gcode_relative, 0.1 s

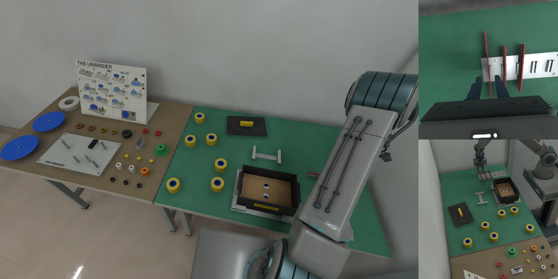R 499 -308 874, 0 1 -100, -100 6 0, 29. Base. Camera 0 163 1570, 64 11 -76, 17 -99 0

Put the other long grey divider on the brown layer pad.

G91 G1 X-0.9 Y-0.1 Z-4.0 A-0.5 B-0.1 C0.0 S29.4
